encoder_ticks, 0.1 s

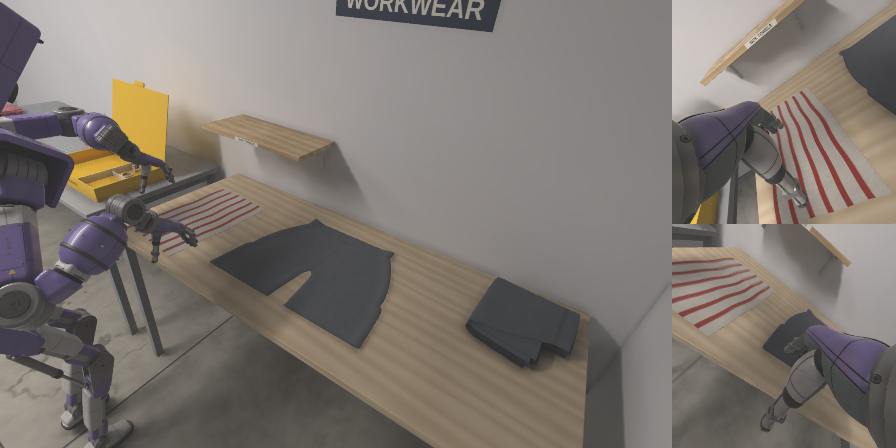R joints -17 37 47 143 56 -81 8, 291 -369 964, 0 0 -100, 100 0 0, 96, tips 15 -12 123, 21 106 124, 4 106 125, -13 107 122. L joints 106 12 -88 111 49 -97 95, 453 -72 1026, 0 0 -100, -100 0 0, 96, tips 15 12 123, 21 -106 124, 4 -106 125, -13 -107 122. Torso joints 469. Base. Camera -187 -1222 1639, 73 43 -53, 55 -83 7
1860,2474,2584,3676,2681,1129,2138,96,15,-12,123,21,106,124,4,106,125,-13,107,122,3254,2190,1050,3311,2601,940,3129,96,15,12,123,21,-106,124,4,-106,125,-13,-107,122,469,0,0,2048

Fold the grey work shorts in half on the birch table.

1861,2474,2583,3675,2681,1129,2139,96,15,-12,123,21,106,124,4,106,125,-13,107,122,3254,2190,1050,3310,2601,941,3128,96,15,12,123,21,-106,124,4,-106,125,-13,-107,122,469,11,-24,2040
